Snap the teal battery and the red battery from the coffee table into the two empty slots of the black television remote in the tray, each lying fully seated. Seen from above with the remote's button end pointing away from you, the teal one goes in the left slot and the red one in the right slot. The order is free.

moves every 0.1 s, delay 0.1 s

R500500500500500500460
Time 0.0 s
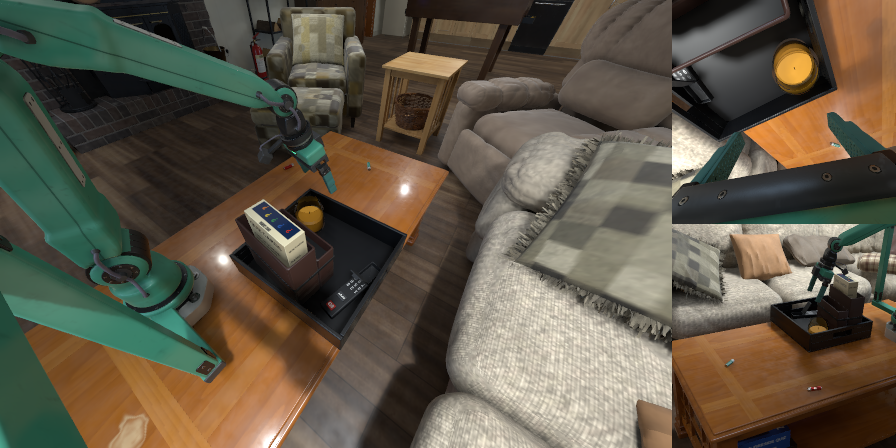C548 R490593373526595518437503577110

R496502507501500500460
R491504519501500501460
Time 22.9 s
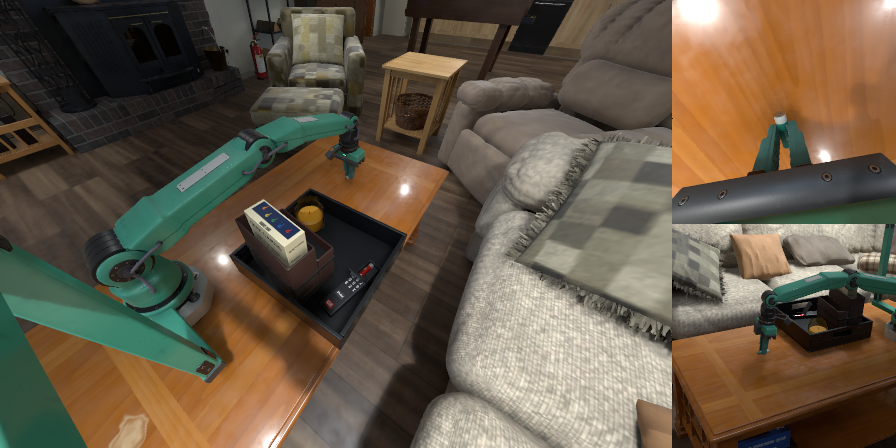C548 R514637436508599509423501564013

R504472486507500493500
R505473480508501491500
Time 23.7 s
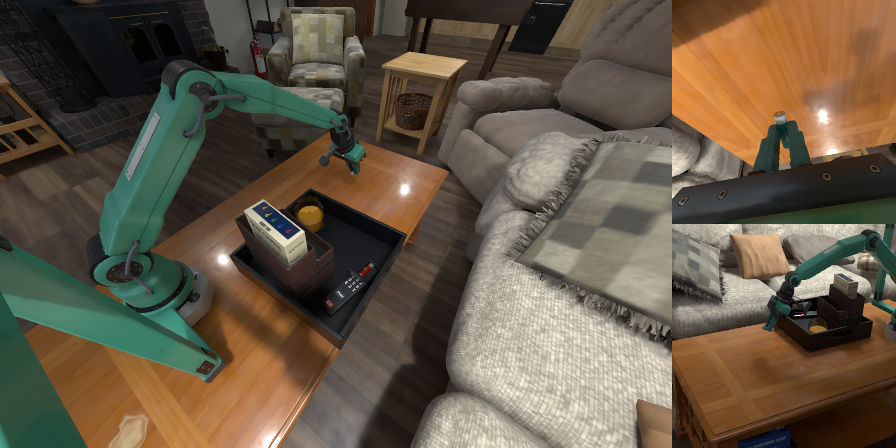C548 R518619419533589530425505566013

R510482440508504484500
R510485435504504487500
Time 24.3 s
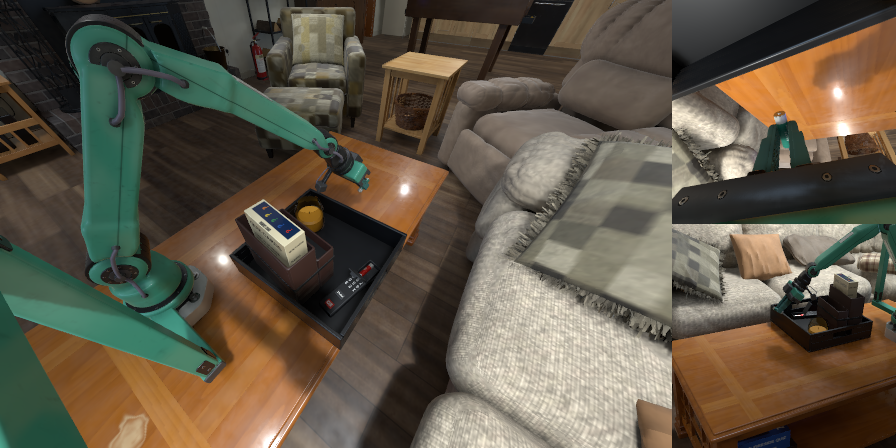C548 R523612387550581531432514572013

R504500435486504517500
R503502436486504519500
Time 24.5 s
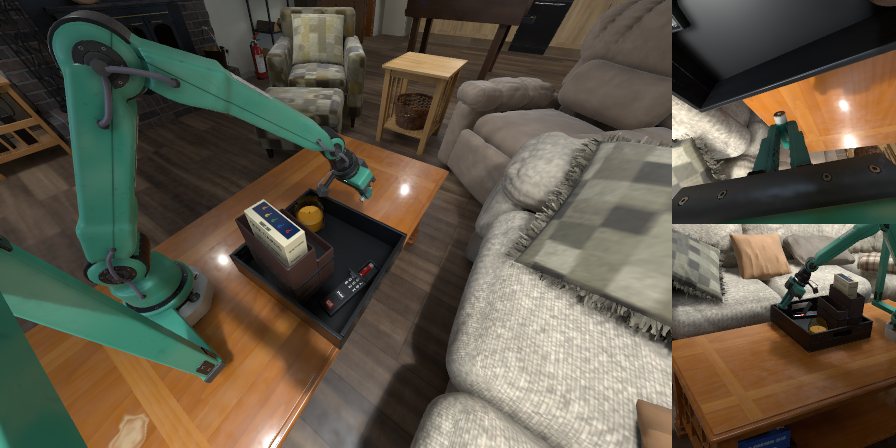C548 R524611376544587523432515572013

R503504436487503520500
R502505436488503521500
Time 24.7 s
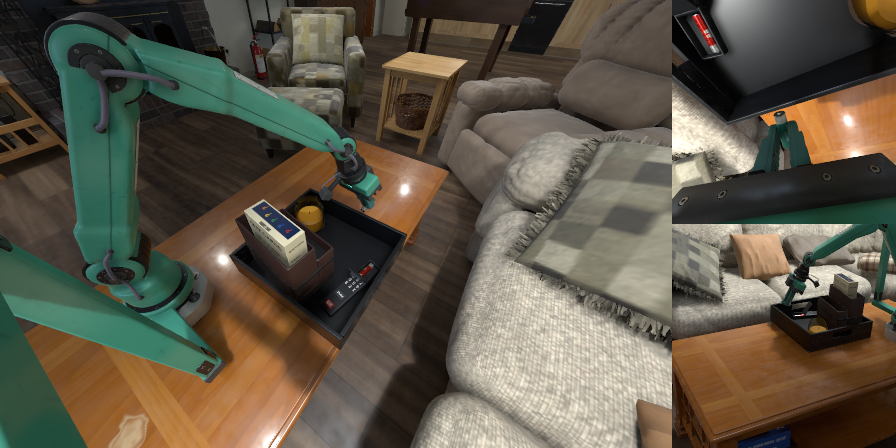C548 R524612365534593515433513573013

R502506437490502521500
R502508440492502520500
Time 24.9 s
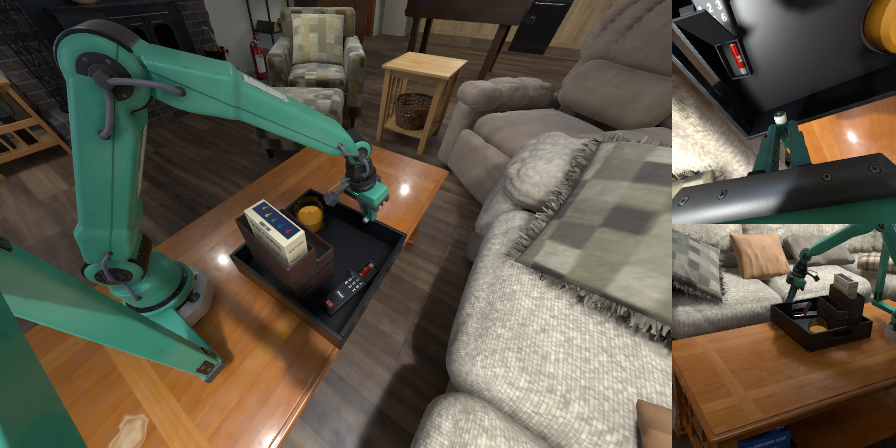C548 R525613354522597508432509573013

R502509449494501515500
R501509460497501510500
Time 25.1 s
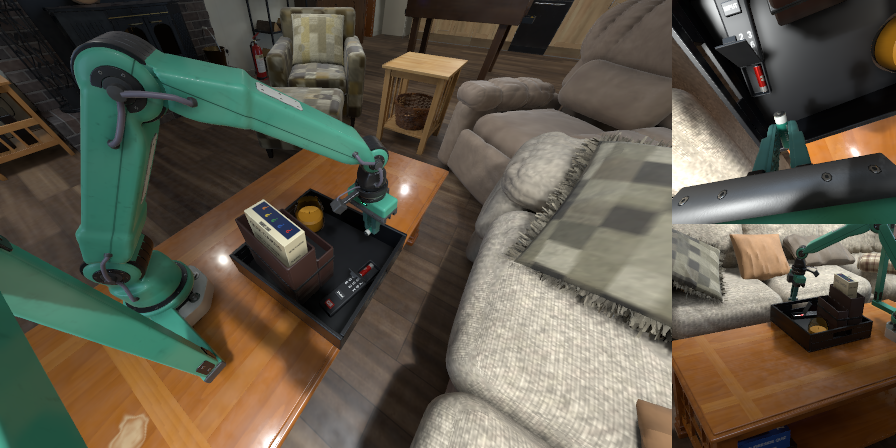C548 R525614344511599503432505573013

R501507475
hold
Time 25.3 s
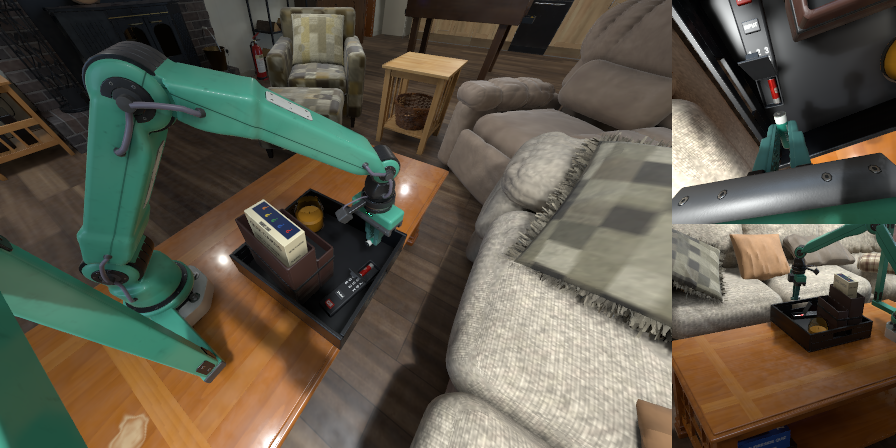C548 R525616337505600501432503573013

hold
hold
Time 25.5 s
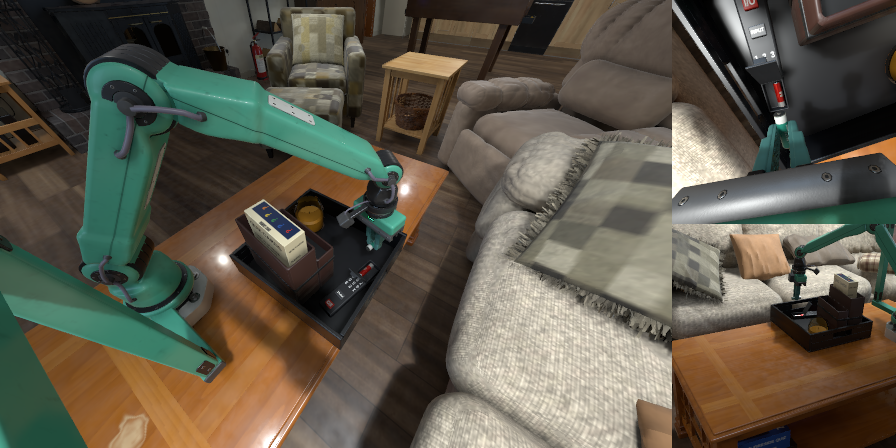C548 R526616336505600501432502574013

hold
R499507491500501500500
R499515482500502500500
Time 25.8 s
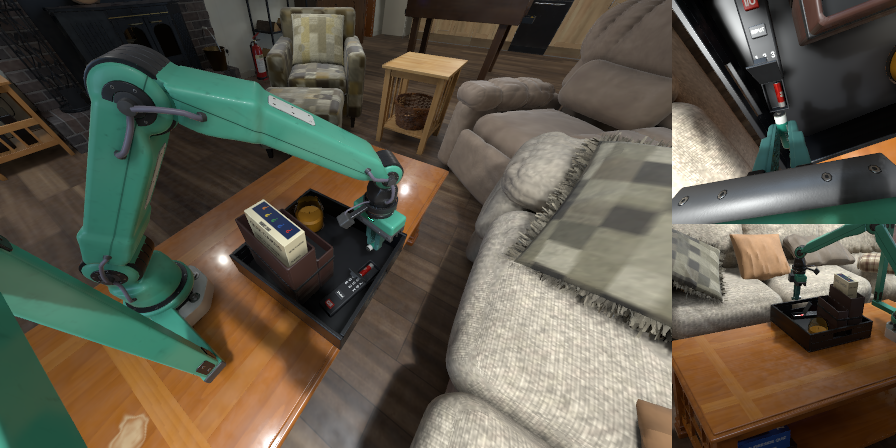C548 R526616336505600501432502574013

R499524478
R500529482500501499500
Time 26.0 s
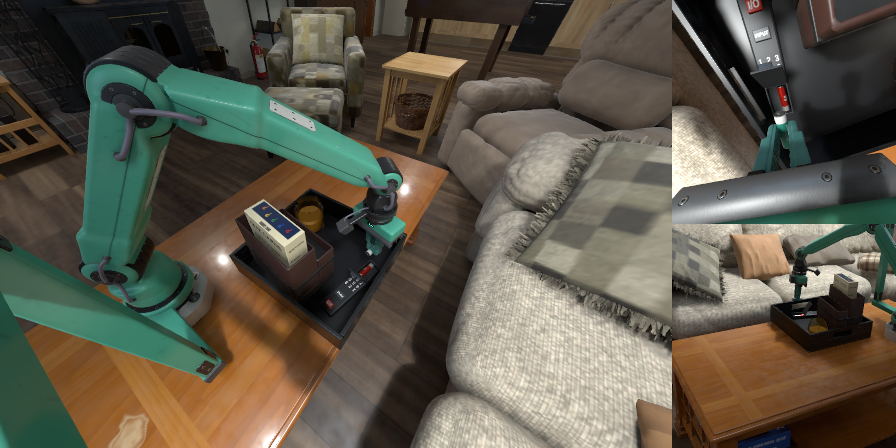C548 R525619332505600501433502574013

R500531489
R500530495500498499500
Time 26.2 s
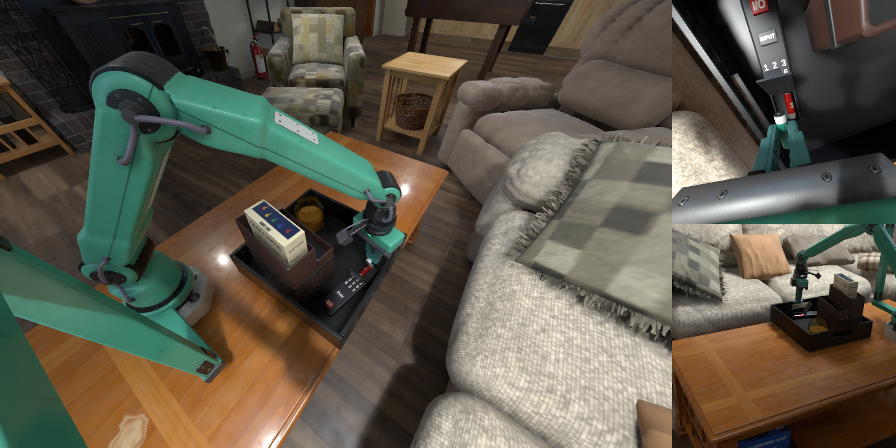C548 R525624329505600501434503575013

R500527498
R500523500500498499500
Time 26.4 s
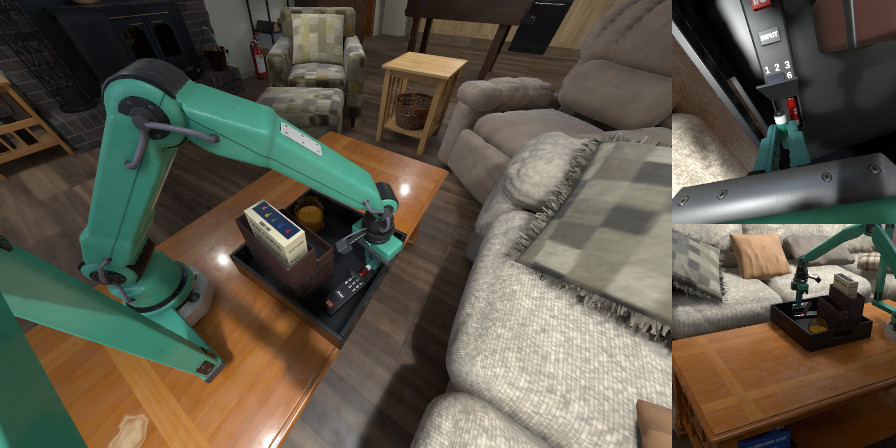C548 R525629328505600501433503574013

R500520500
R500516500
